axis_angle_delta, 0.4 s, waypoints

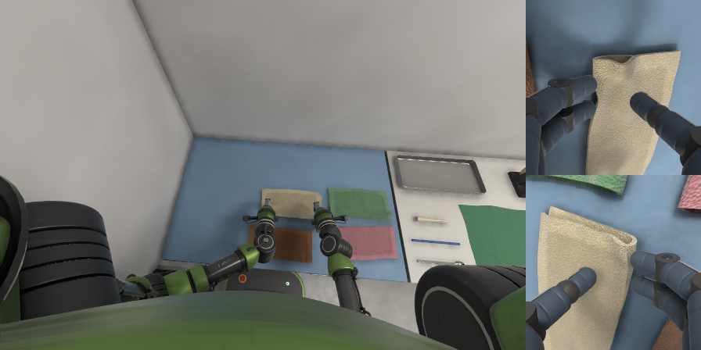R 390 -186 848, 42 1 -91, -87 -28 -40, 28, tips 0 -23 145, 12 22 146, -12 22 146. L 388 17 848, 49 0 -87, 87 3 49, 27, tips 0 23 146, 12 -22 147, -12 -22 147. Base. Head 6 63. Camera 93 6 1758, 45 5 -89, 10 -99 0

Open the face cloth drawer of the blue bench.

right position: -0.6 -0.1 5.9; rotation: -0.20 0.88 0.43 7.3; gripper: 2.8; thumb: 0.0 0.0 0.0; index: 0.0 0.0 0.0; middle: 0.0 0.0 0.0
left position: -0.5 0.1 5.9; rotation: -0.20 0.90 0.39 8.0; gripper: 2.7; thumb: 0.0 0.0 0.0; index: 0.0 0.0 0.0; middle: 0.0 0.0 0.0
base: 0.0 0.0 0.0
head: 0.1 0.0
